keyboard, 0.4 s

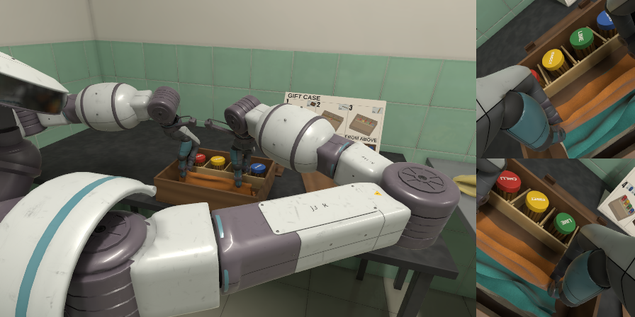R 15 472 820, -5 97 -23, 22 24 95, 0, tips 21 49 153, 24 70 156, 9 56 79. L -166 471 878, -9 97 -22, -37 -24 -90, 0, tips 22 -43 154, 25 -63 155, 9 -56 78. Base. Camera 1334, 1 43 90, 100 -3 0

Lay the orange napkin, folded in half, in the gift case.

R> a2 f4 s8 k2 L> a2 f4 s7 k2 j1
